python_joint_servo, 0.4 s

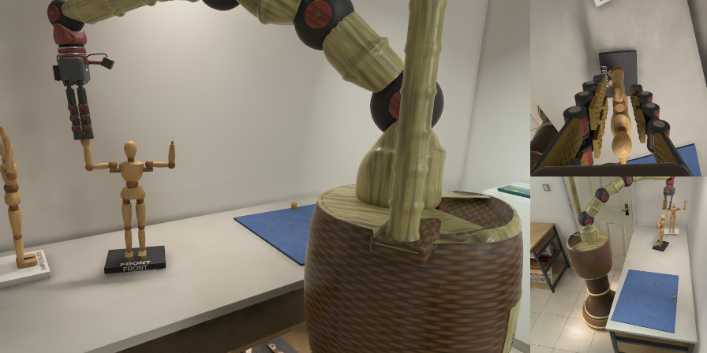R joints -13 47 13 43 -2 80 -33, 798 164 1200, -4 -5 -100, 72 -69 1, 26. Torso joints 373. Base. Camera -144 776 1341, 52 -82 -24, -84 -54 3
arm.servo_j([-0.223, 0.812, 0.225, 0.759, -0.041, 1.389, -0.575])
arm.gripper.move(0.026)
torso.move(0.373)
base.move(0.000, 0.000, 0.000)

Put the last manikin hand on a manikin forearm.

arm.servo_j([-0.135, 0.665, 0.273, 0.888, -0.037, 1.352, -0.635])
